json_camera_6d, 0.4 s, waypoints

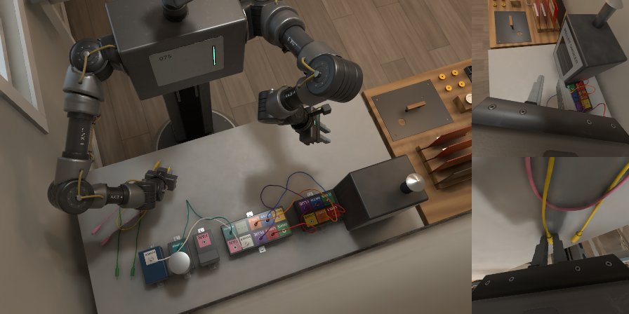R -267 62 1531, 10 -26 96, -98 -20 4, 11. L 298 -70 1290, 69 29 66, -8 94 -33, 26. Base. Camera 1489, 2 -33 -94
{"right": {"position": [-0.267, 0.062, 1.531], "rotation": [-0.183, 0.945, 0.272, -0.979, -0.202, 0.043], "gripper": 0.011}, "left": {"position": [0.298, -0.070, 1.290], "rotation": [0.719, -0.179, -0.672, -0.078, 0.940, -0.333], "gripper": 0.026}, "base": [0.000, 0.000, 0.000]}

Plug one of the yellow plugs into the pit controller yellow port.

{"right": {"position": [-0.247, 0.049, 1.375], "rotation": [-0.498, 0.853, 0.155, -0.864, -0.504, -0.003], "gripper": 0.000}, "left": {"position": [0.298, -0.070, 1.290], "rotation": [0.719, -0.179, -0.672, -0.078, 0.940, -0.333], "gripper": 0.026}, "base": [0.000, 0.000, 0.000]}
